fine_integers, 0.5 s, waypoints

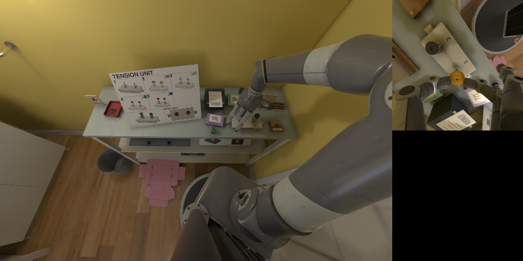R 470 197 94, 0 -1 -100, -99 15 0, 24, tips 0 -26 159, 30 95 176, 0 22 160, -30 95 176. Camera -8 190 714, 37 24 -90, 54 -84 0
46992,19703,9390,20467,-23825,108,2445,0,-2580,15853,3034,9497,17611,0,2195,16012,-3034,9482,17596

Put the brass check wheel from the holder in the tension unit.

46959,19816,8747,20486,-23833,51,951,0,-1587,15354,3034,9554,17584,0,740,15307,-3034,9555,17594
